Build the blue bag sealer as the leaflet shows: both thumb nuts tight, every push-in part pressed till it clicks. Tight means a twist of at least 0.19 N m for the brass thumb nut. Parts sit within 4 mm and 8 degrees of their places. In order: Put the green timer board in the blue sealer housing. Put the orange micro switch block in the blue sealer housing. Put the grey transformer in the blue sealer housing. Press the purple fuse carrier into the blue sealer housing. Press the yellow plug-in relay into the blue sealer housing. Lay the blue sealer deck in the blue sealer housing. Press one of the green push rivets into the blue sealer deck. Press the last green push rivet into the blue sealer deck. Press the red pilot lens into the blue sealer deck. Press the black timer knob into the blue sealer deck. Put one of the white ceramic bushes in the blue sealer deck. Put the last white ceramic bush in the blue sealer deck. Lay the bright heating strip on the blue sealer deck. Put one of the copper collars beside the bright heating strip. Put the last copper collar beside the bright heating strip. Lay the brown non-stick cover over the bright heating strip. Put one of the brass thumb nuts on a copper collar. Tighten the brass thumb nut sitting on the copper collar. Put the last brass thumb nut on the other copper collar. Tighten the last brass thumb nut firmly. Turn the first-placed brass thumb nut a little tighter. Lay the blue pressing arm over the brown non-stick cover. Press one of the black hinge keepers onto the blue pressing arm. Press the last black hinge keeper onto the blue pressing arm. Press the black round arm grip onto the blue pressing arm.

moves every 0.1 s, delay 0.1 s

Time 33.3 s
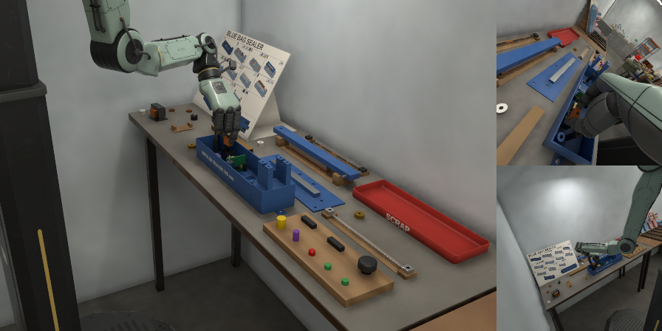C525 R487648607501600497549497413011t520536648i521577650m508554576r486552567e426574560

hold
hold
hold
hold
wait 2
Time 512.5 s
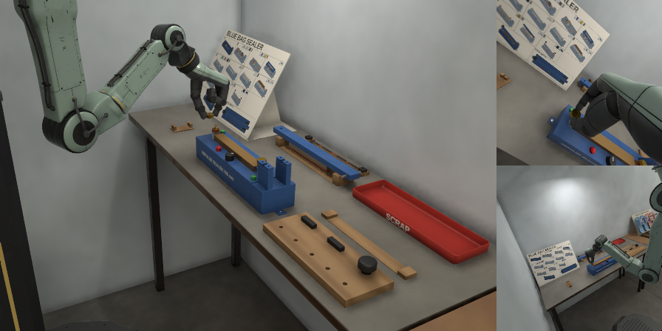C525 R476631614501600502585498552008t520538648i521575650m509554576r486552568e402613535

R508506493
hold
hold
hold
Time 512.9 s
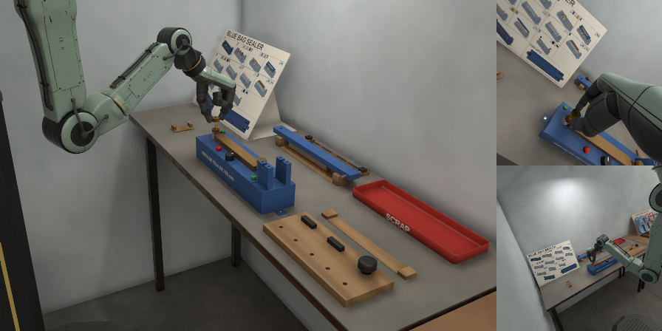C525 R479633612501600501585498553008t520538648i521575650m509554576r486552568e402613534

R500500500
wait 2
R500503499502500500500
R500506498
R500506499501500501500
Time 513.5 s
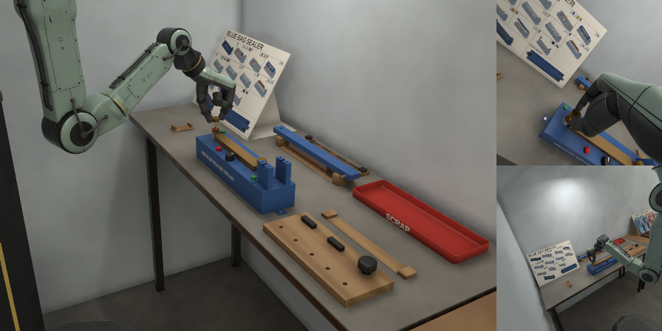C525 R479634612502600502585498553008t520538648i521575650m509554576r486552568e401613534

R501504500
R501504500
R500504499
hold
